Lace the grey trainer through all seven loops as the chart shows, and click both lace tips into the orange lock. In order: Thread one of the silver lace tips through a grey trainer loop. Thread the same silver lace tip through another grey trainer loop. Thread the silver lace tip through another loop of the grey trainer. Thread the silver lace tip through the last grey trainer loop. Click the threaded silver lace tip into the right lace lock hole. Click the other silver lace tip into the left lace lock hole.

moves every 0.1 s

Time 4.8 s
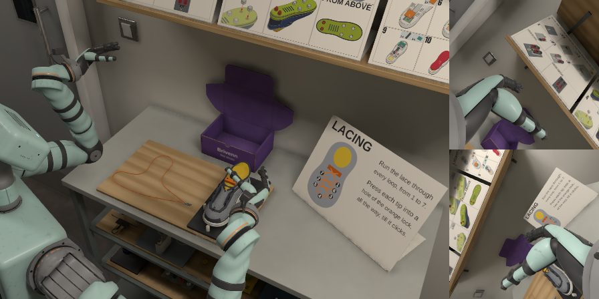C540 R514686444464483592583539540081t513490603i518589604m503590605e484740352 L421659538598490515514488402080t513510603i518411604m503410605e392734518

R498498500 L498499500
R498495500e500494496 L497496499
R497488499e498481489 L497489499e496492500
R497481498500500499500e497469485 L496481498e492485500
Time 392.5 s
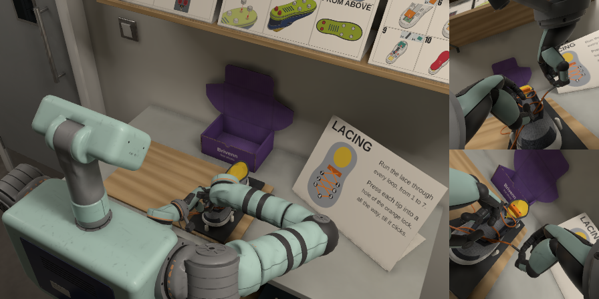C540 R511759482506600503542495590000t515532590i516544592m505537556e553703410 L493761487569567529477558422003t514472590i515449592m505464562e386756439

R512492504494504511500 L508494501495502502500e507497516
R512493504494505511500 L509493501494502502500e508496519
R512493504495505511500 L511493501493503502500
R512493504495505512500 L516491502491504503500
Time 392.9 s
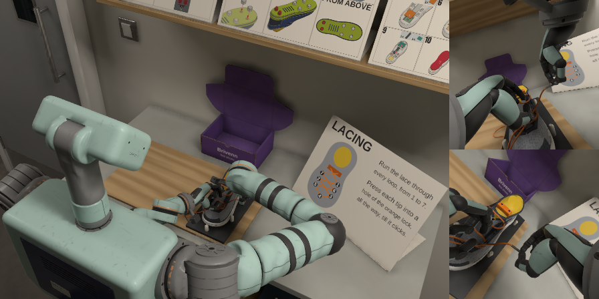C540 R516756484486599493549513586000t515532590i516544592m505537556e556699408 L498759488568571518472548417003t514472590i515449592m505464562e389754446

R510494504495504511500 L520489503488505504500
R506495502497502506500 L522488503487505505500e523485530
R502497500499501502500 L522488503487505505500e523481535
L518490503489505504500
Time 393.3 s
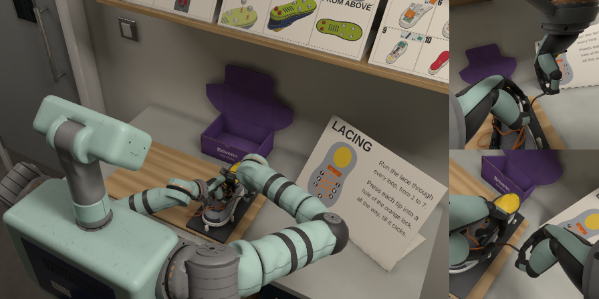C540 R519755485477597490550520584000t515532590i516544592m505537556e557698407 L508755489563578499463529412003t514472590i515449592m505464562e399748458

L513491502492504503500
L506493500496502502500
hold
L499498499
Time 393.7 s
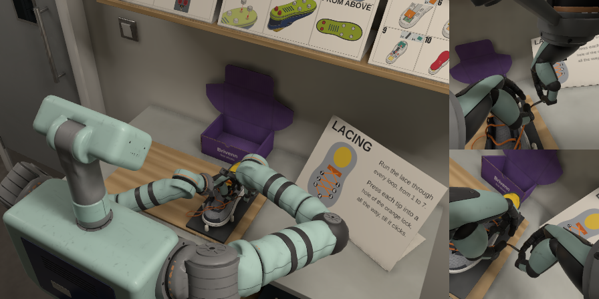C540 R519755485478597490550520584000t515532590i516544592m505537556e557698407 L511753489561579493460524412003t514472590i515449592m505464562e403746462

hold
hold
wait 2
R498498500 L499499500
L498499500
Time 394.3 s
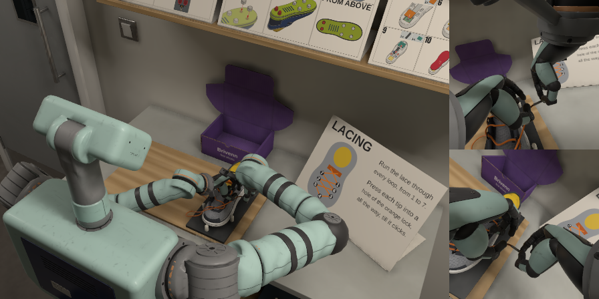C540 R519755485478597490550520584000t515532590i516544592m505537556e557698407 L511753490561579493460524412003t514472590i515449592m505464562e403745462

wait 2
R499499499
hold
L501499499
L503501497501501501500e503495506
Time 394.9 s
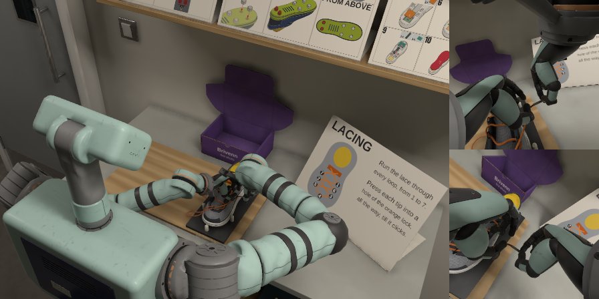C540 R518755485478597490550520584000t515532590i516544592m505537556e557698407 L511753490561579493460524412003t514472590i515449592m505464562e404745462

L505502496502501503500e505493509
L506503495502500504500e508493508
L506502495501500503500e508495505
L505501496501501502500
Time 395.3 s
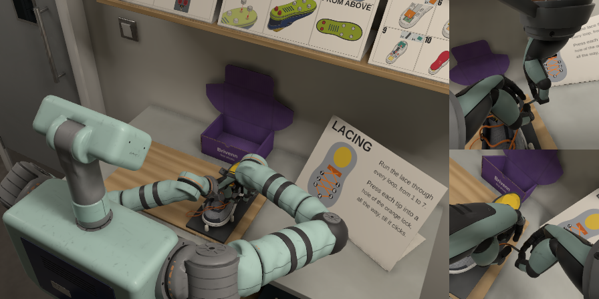C540 R518755485478597490550520584000t515532590i516544592m505537556e557698407 L514755488557582495458524412003t514472590i515449592m505464562e406743465

L503501497501501502500
hold
hold
Lt500498500i500503500
Lt501496500i501505500
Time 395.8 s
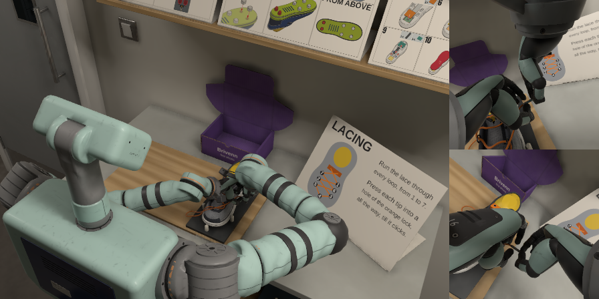C540 R518755485478597490550520584000t515532590i516544592m505537556e557698407 L515756488556583495457524413002t514471590i515449592m505464562e407743465

hold
Lt500497500i500505500
Lt500497501i500505500
hold
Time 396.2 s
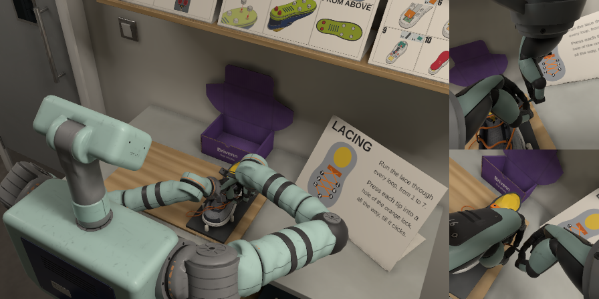C540 R518755485478597490550520584000t515532590i516544592m505537556e557698407 L515756488556583495457524413000t515468590i516455592m505464562e407743465

Lt500499499i500502499
Lt501497497i501503497m500500498
Rt500502499i500497499 Lt501494496i501506496m500500497
Rt500501500i500499500
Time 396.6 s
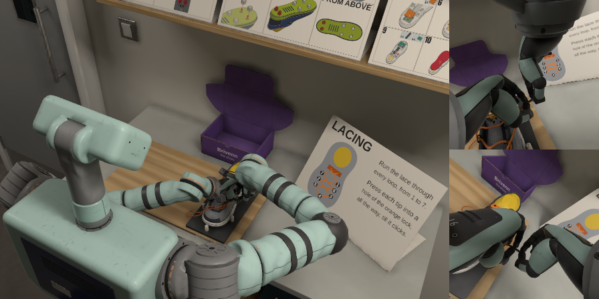C540 R518755485478597490550520584000t515532590i516544592m505537556e557698407 L514756488556583495457524413000t515468590i516456592m505463561e407743465

Rt500499500i500501500 Lm500500497
Rt500498500i500502500
Rt500497500i500503500 Lm500500497
Rt500497500i499503500
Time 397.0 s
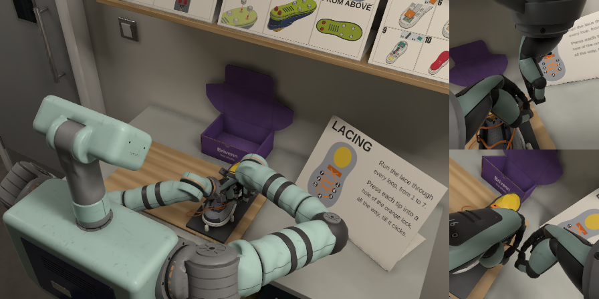C540 R518755485478597490550520584000t514530591i516545592m505537556e557698407 L515756488556583495457524413000t515468590i516456592m506463557e407743465

Rt500497500i499506500m500500502
Rt500499500m500500504 Lm500500498
Rm500500504
Rm500500504
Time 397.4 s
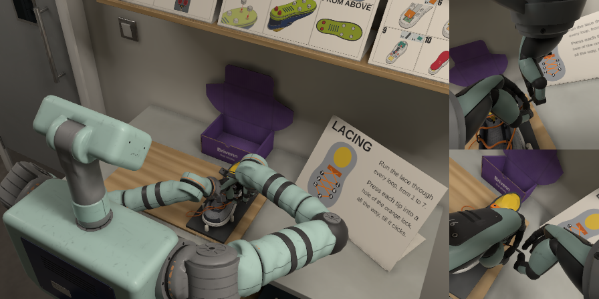C540 R518755485478597490550520584003t514528591i515551592m505536559e557698407 L515756488556583495457524413000t515468590i516456592m506463555e407743465

Rm500500502 Lm500499498
Rm500500502
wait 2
R498499499
R498500499
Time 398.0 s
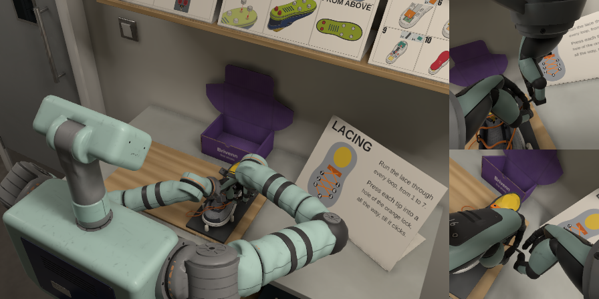C540 R518755485478597490550520584003t514528591i515552592m505536562e557698407 L515756488556583495457524413000t515468590i516456592m506462553e407743465

R498500498
R498500498
hold
hold
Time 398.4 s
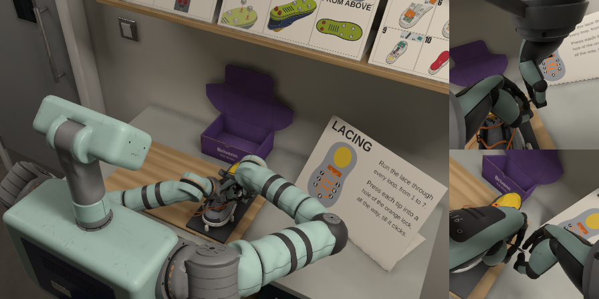C540 R518756485478597490550520584003t514528591i515552592m505536562e557698407 L515756488556583495457524413000t515468590i516456592m506462553e407743465

Rt500502500i500496500
Rt500505500i501494500
hold
Ri501494499
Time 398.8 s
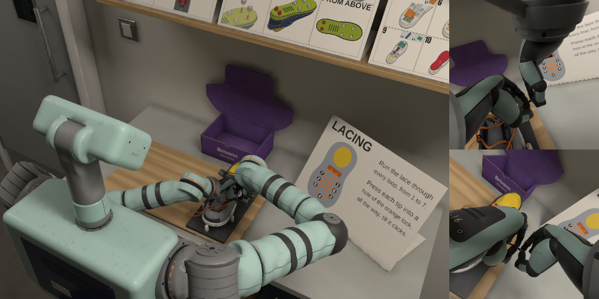C540 R518756485478597490550520584000t514532591i516547593m505536562e557698407 L515756488556583495457524413000t515468590i516456592m506462553e407743465

Rt500498500i500497499
Rt500501499i500497498
Rt501504497i501496497m500500498
Rt501506496i501495496m500500497
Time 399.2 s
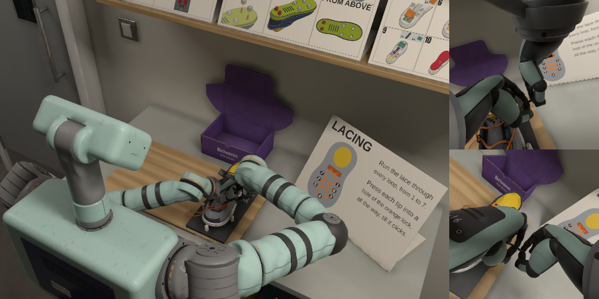C540 R518756485478597490550520584000t515532590i516545591m505536561e557698407 L515756488556583495457524413000t515468590i516456592m506462553e407743465

Rt501505497i501495497
Rt501505498i501495498m500500497
hold
Rm500500497 Lt501495498i501504498
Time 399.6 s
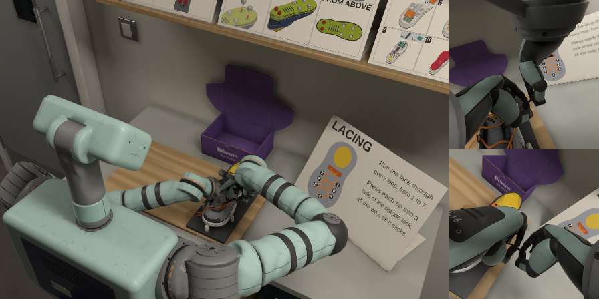C540 R518756485478597490550520584000t515533589i516545592m505536558e557698407 L514756488556583495457524413000t515468590i516456592m506462553e407743465

Ri501494497 Lt500498499i500502499
Rm500500497 Lt500501500i500499500
Lt500502500
Lt500502500i500498500
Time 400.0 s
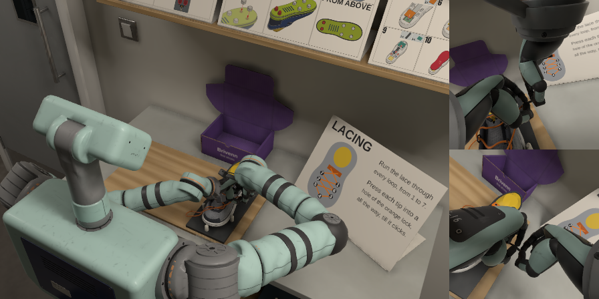C540 R518756485478597490550520584000t515533590i516544591m506536554e557698407 L514756488556583495457524413000t515469590i516455592m506462553e407743465

Rt500505497m500501498 Lt500503500i499497500
Lt500504500i499496500
Lt500503500i499496500m500500501
Lt500501500i499496500m500501504
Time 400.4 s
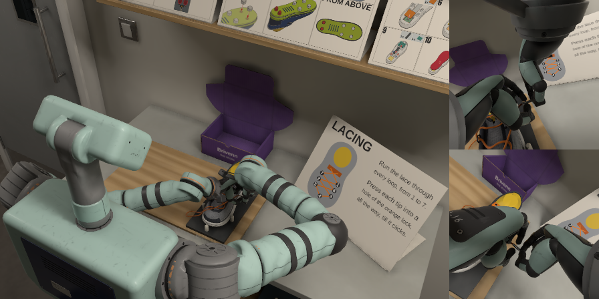C540 R518756485478597490550520584000t515533590i516543591m506537553e557698407 L515756488556583495457524413003t514473590i515451592m506462554e407743465

Li500498500m500501506
L498498500m500501506
L495495502m500500505
L491492504
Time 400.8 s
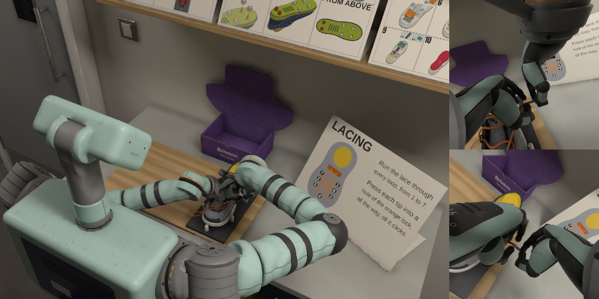C540 R518756485478597490550520584000t515533590i516543591m506537553e557698407 L513755488556583495457524413003t514472590i515449592m506464561e407743466

L489491505
L490491504m500500501
L494494502
hold
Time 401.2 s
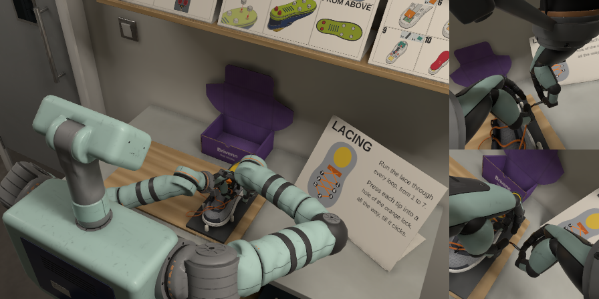C540 R518756485478597490550520584000t515533590i516543591m506537553e557698407 L510752490556583495457524413003t514472590i515449592m506464562e404742467

L499499499
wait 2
L502500498501501502500
L506503496503503504500
L508504495503504505500
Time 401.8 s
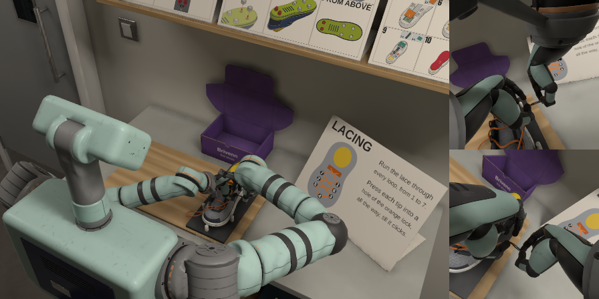C540 R518756485478597490550520584000t515533590i516543591m506537553e557698407 L511753489553585496454524415003t514472590i515449592m506464562e405742467

L508504495503505505500
L507503496503504504500
L504502497502503503500
L501500497
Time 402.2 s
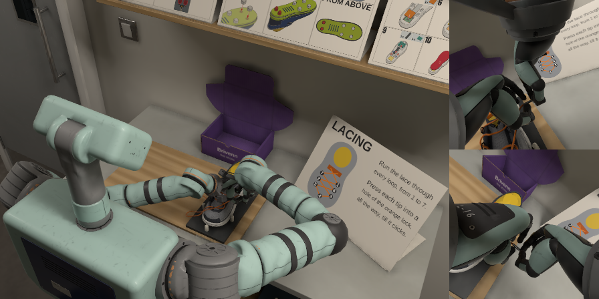C540 R518756485478597490550520584000t515533590i516543591m506537553e557698407 L515756488547588496448524418003t514472590i515449592m506464562e409740469

hold
L499499499t500497500i500503500
Lt500495500i500505500
Li500506500
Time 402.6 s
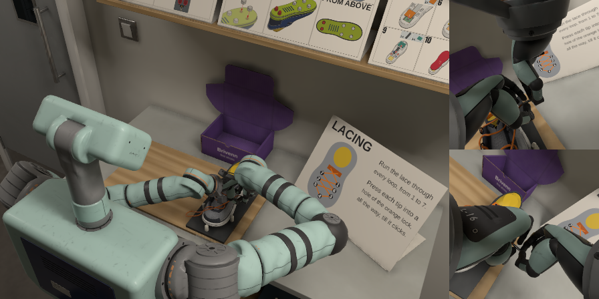C540 R518756485478597490550520584000t515533590i516543591m506537553e557698407 L515756488547588496447524419000t514470590i515451592m506464562e409740469

Lt500496500i501506499
Lt500500499i500501499
Lt501496497i501504497m500500499
Lt502492494i502508494m500500497
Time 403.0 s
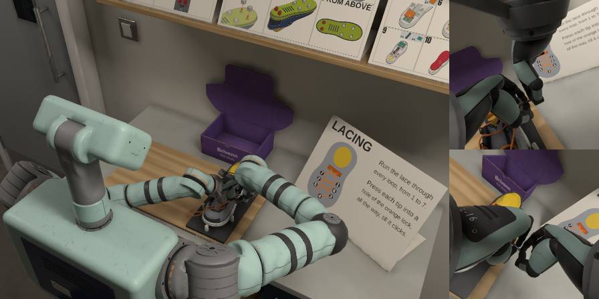C540 R518756485478597490550520584000t515533590i516543591m506537553e557698407 L515756488547588496447524419000t515469590i516455592m506464562e409740469

Lt502490494i502509494
Ri501497499 Lt501491495m500500497
Rt500502499i500499499 Lt501492496i501508496m500500497
Rt500499500i500501500
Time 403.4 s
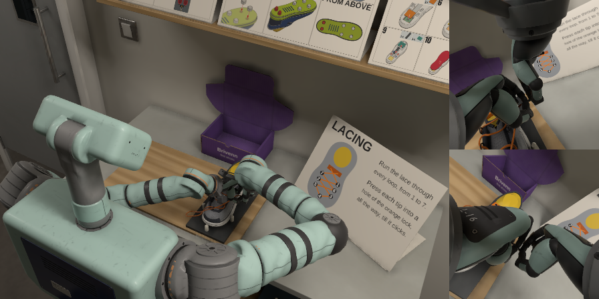C540 R518756485478597490550520584000t515533590i517543591m506537553e557698407 L515756488547588496447524419000t515467589i516456591m506464558e409740469

Rt500498500 Lm500500497
Rt500498500i500502500 Lt501493497i501506497
Rt500497500i500503500 Lt501495498i501504498m500500497
Rt500496500i499505500
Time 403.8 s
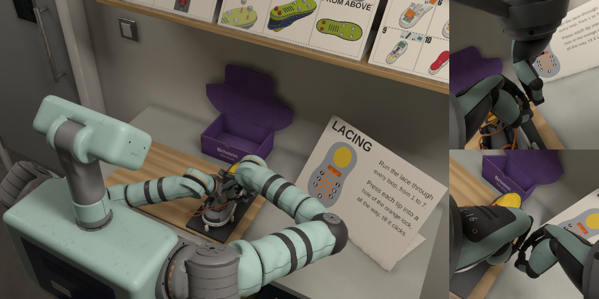C540 R518756485478597490550520584000t515531590i516546591m506537553e557698407 L515756488547588496447524419000t515468590i516456591m506463555e409740469

Ri499503500 Lm500499498
Ri499502500 Lt501494497i501505497
Rt500500501i500502500m500499504
Ri500502500m500500505
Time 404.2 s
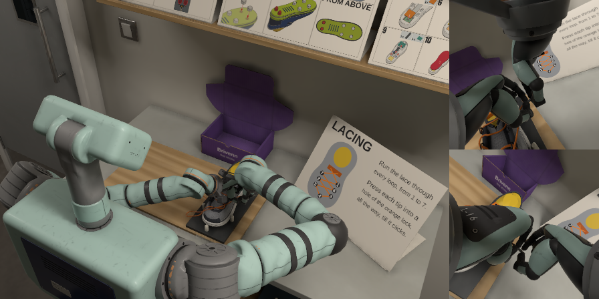C540 R518756485478597490550520584003t515528590i515549591m506537553e557698407 L515756488547588496447524419000t515468590i517456592m506463553e409740469

Rm500501506
Rm500500505 Lt500493497i500506497
Rm500499504 Li500506496
Rm500499503 Li501507496
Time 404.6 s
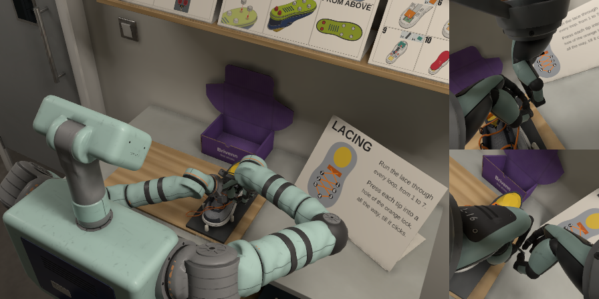C540 R518756485478597490550520584003t515528591i515551591m506537560e557698407 L515756488547588496447524419000t515467590i516456592m506462553e409740469

Lt501493496
R500498499 L499498499t501492496
R503497497 L498495499498500497500i502508495
R506495495 L497493499496500493500
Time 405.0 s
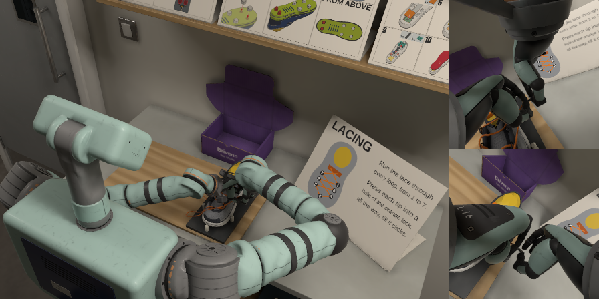C540 R518756485478597490550520584003t515528591i515551591m506536562e557698407 L515756487547588495447524418000t515467590i516456592m506462553e408740469

R509494493 L496491500494499491500e490502502
R511494493501500500500 L496490500493499489500t501492495e489502501
R514495495503500501500 L496490499492499489500t501491495
R517496496506499502500 L495489499492500489500i502509494
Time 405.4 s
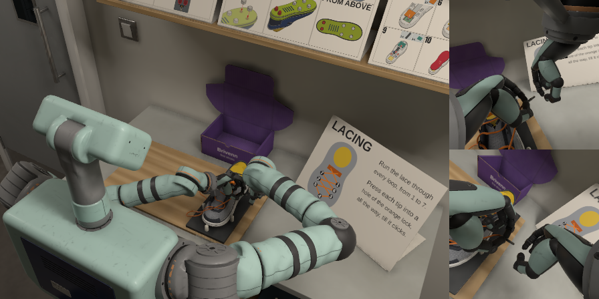C540 R524753482477597492550519584003t515528591i515551591m506536562e561697402 L514751487561578487452523415000t515467590i516456592m506462553e404741468

R518498496509499504500 L495489499493500488500
R517499496511499505500 L495488499493499488500
R515498497511499504500 L494489498493499488500
R513499497510499503500 L494489499493500488500
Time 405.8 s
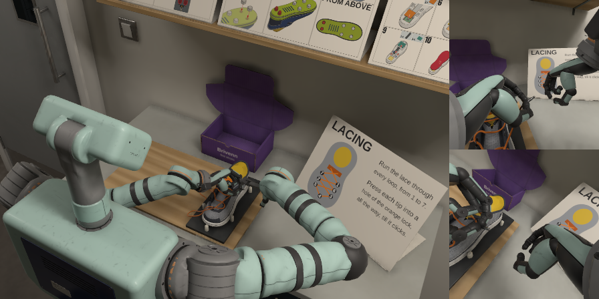C540 R532753482471595506548509587003t515528591i515551591m506536562e565699391 L512746487574564480457522412000t515467590i516456592m506462553e399744466

R508499498508499502500 L492488499493500488500t501490494
R504499499505500502500 L490488500494500487500i502510493
R501499500502500501500 L488487499494501487500
L486487499494501487500
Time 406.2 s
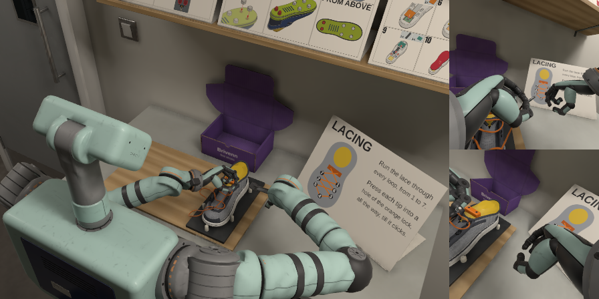C540 R535753481468594513547503588003t515528591i515551591m506536562e566701386 L509742486584549474460521411000t515467590i516456592m506462553e393746463

L485486499495500487500
L484484498495501487500
L485480498495501488500
L487474498495501489500
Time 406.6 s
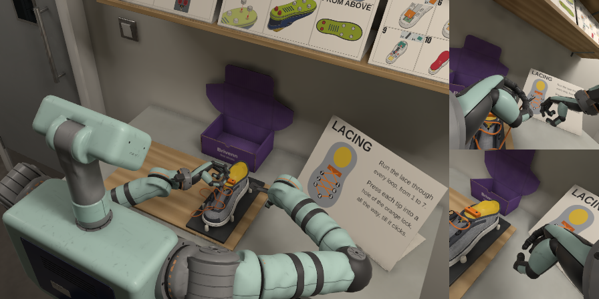C540 R535753481468594514547503588003t515528591i515551591m506536562e566701386 L503733486591527470464521409000t515467590i516456592m506462553e386748460

L495463498496501490500e500497506
L502456498497501492500
L507459498498501495500
L508464499499501497500
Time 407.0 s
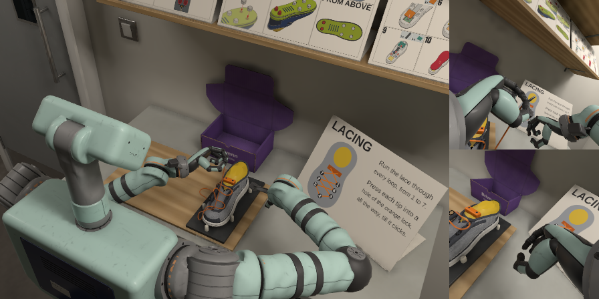C540 R535753482468594513547503588003t515528591i515551591m506536562e566701386 L503716485593515467465520409000t515467590i516456592m506462553e389746463

L508466498500500497500
L508466498500500497500
L510460498499500497500
L512455499499500497500
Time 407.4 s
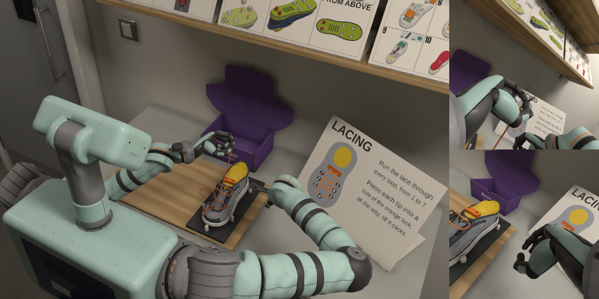C540 R535753481468594513547503588003t515528591i515551591m506536562e566701386 L507700485594511467465521409000t515467590i516456592m506462553e399743467

L512460498e526482516
L509469498e519484514
L504482499500500500500e512492507
Le504498502
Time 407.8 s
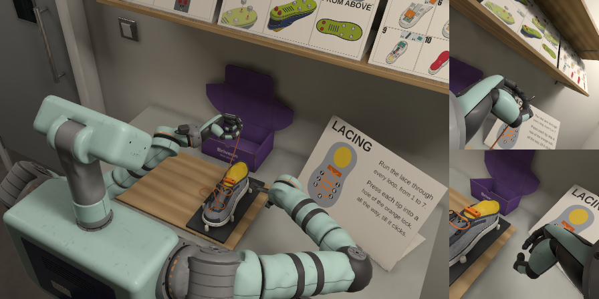C540 R535753481468594513547503588003t515528591i515551591m506536562e566701386 L512687484594510467465521409000t515467590i516456592m506462553e407737472

hold
hold
hold
hold
hold
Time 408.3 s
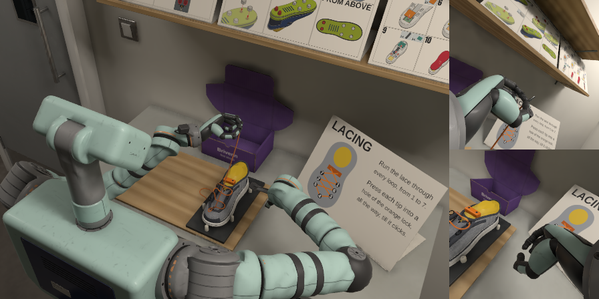C540 R535753481468594513547503588003t515528591i515551591m506536562e566701386 L512687484594510467465521409000t515467590i516456592m506462553e408737472

L499491499
L497485500
L489487501501501501500
L478492502502501503500
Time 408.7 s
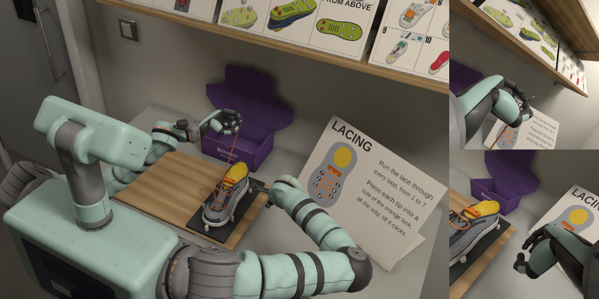C540 R535753481468594514547503588003t515528591i515551591m506536562e566701386 L510684485593511466465521409000t515467590i516456592m506462553e407735475

L467496504503501505500
L459501505504503507500t502489494
L454505506505503508500
L452507505506503509500
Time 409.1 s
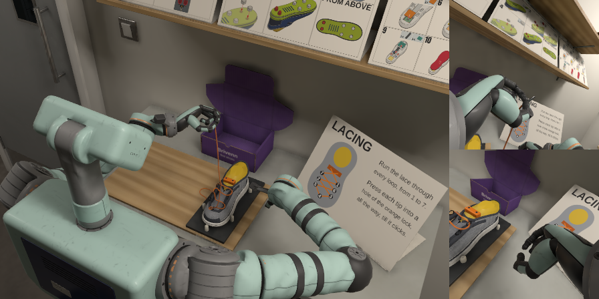C540 R535753481468594514547503588003t515528591i515551591m506536562e566701386 L496684487591520465461522411000t515467590i516456592m506462553e390731481

L452509505506504511500
L453511506506504511500
L454512506507504511500
L455513506507504511500
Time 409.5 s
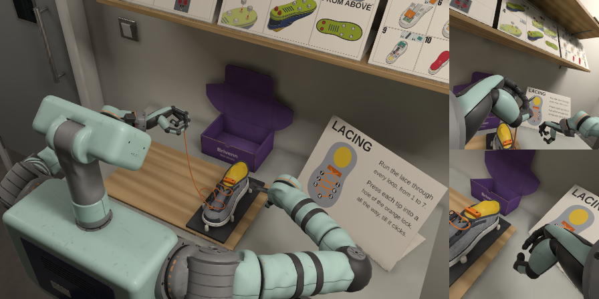C540 R534753482468594513547503588003t515528591i515551591m506536562e566701386 L475690489585537464453524415000t515467590i516456592m506462553e364721483

L455515506507503511500
L456517506507503512500
L458519506507503512500e456473479
L460521507507502512500e464479476
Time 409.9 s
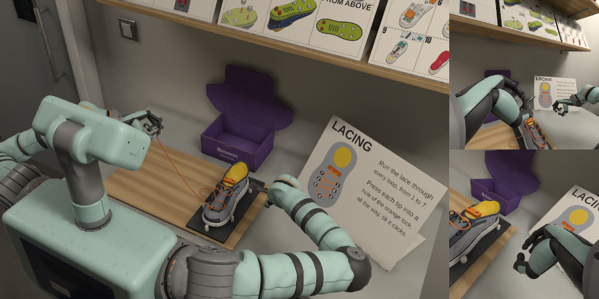C540 R534753482468594513547503588003t515528591i515551591m506536562e566701386 L456698492575555465445523420000t515467590i516456592m506462553e341709475

L463524508507501513500e471483477
L467527508508500514500e476488479
L474531508508499513500
R499498499 L482533508508498512500
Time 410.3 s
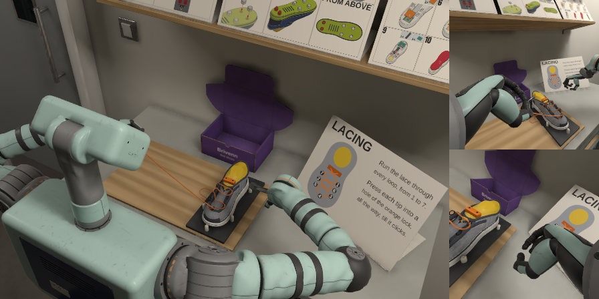C540 R534753482468594513547503588003t515528591i515551591m506536562e566701386 L440710496563572472440521423000t515467590i516456592m506462553e331704465

R494496502 L488534507508497512500
R487495506 L492535507508496512500
R479493510 L496536507508496512500
R473490513 L498536507508495511500e510524499
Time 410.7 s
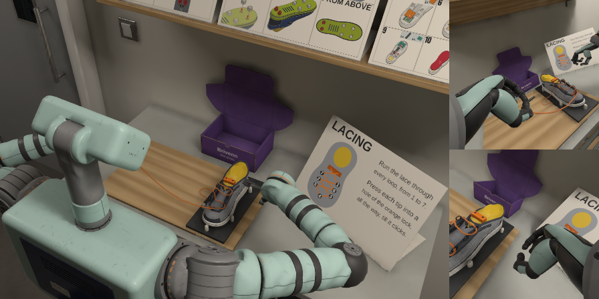C540 R529752484468594513547503588003t515528591i515551591m506536562e564702391 L434729500548586485440520422000t515467590i516456592m506462553e331707463

R466488516 L501537507508495510500
R459488519 L504537507508495509500
R457488520e481500536 L508535506507495507500
R457490520e478499536 L514532505505495505500
